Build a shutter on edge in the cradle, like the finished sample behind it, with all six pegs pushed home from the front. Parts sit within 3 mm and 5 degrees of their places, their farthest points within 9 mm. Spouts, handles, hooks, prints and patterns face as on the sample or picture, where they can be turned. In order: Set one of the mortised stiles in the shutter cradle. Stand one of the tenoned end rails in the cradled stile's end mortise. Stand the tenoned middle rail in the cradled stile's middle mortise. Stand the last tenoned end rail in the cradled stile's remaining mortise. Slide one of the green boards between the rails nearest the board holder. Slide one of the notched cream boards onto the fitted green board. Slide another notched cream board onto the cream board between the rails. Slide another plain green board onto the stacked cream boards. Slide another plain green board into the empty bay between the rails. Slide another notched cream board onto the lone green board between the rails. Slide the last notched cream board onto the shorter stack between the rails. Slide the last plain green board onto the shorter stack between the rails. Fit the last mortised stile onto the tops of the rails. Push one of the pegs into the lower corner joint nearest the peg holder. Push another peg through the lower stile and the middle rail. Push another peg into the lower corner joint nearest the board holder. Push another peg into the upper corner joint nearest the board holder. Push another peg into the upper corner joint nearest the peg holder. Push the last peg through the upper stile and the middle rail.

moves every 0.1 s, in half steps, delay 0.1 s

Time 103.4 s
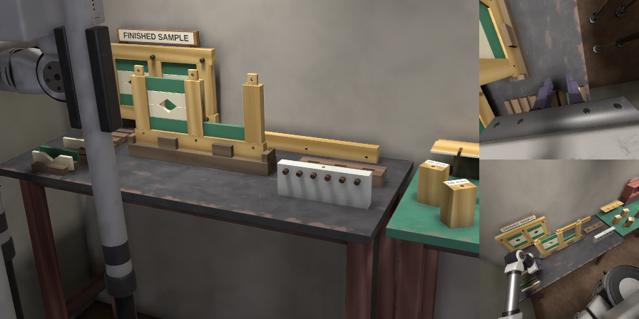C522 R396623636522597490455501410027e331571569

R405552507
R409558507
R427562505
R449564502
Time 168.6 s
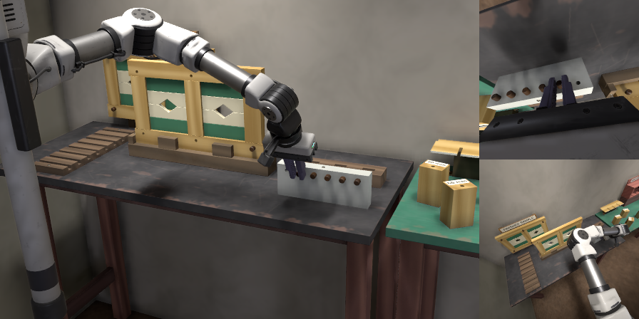C522 R529647576520589541411499545012e443561591

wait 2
R498500494
R493500485
R488502474
R485502469
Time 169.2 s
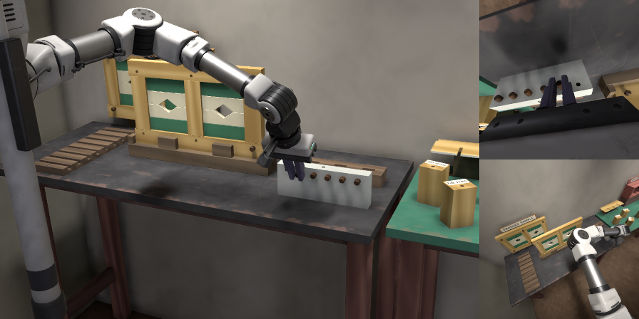C522 R528647574520589541411499545011e443561591

R482502469
R478500476
R460496497
R440494522498500501500
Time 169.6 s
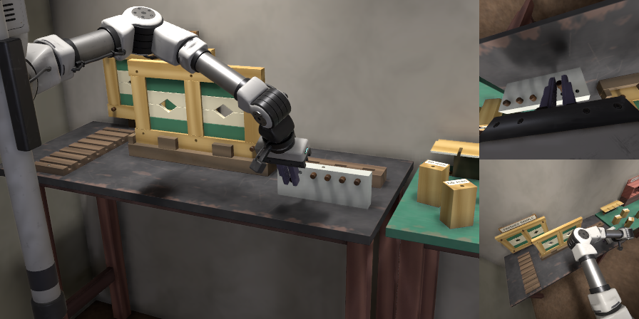C522 R524647569521589541411500545011e443560591

R424492545e428486544
R416492557497498502500
R416492564
R419492570
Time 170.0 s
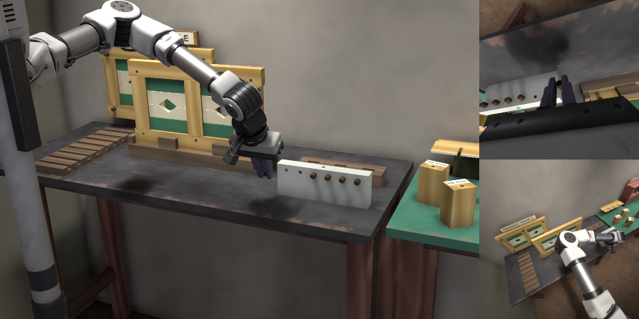C522 R508645578520590540411500545011e430557599

R421492573498500501500
R425490575
R428486576497500502500
R429484577
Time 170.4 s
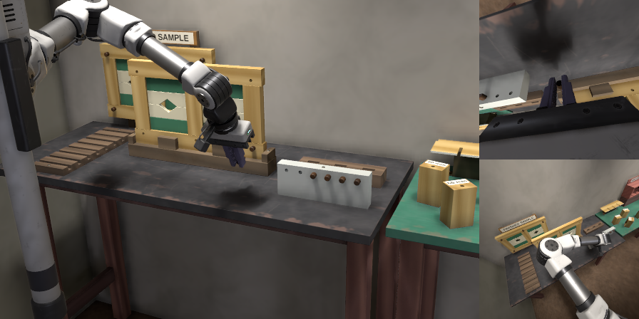C522 R492643594519590539411500545011e410552606

R426484577
R424486573498498501500
R422490570
R423494572498500501500
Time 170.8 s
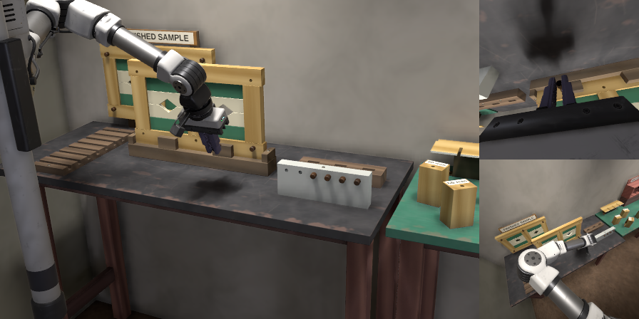C522 R477640609518591538410500544011e391546608

R424500573498500501500
R431506574
R448516567498500501500
R468522557
